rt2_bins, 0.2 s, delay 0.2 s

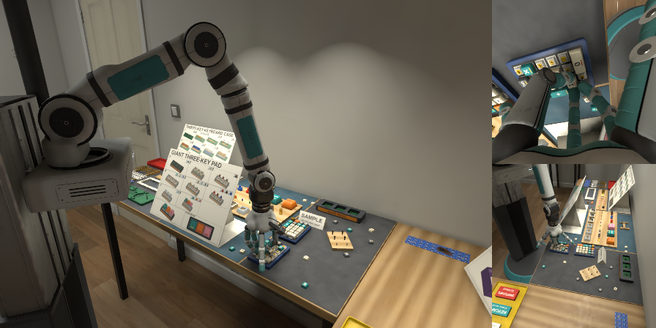R 532 0 43, 0 0 -100, -81 59 0, 13, tips 0 -14 146, 110 -35 132, 9 12 146, -8 12 146, -111 -36 131. Base. Camera 255 -787 644, 26 90 -34, 96 -29 -2

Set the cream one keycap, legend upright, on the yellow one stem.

0 128 128 128 128 128 128 237 128 128 128 128 128 128 128 128 128 128 128 128 128 128 128 128 128 128
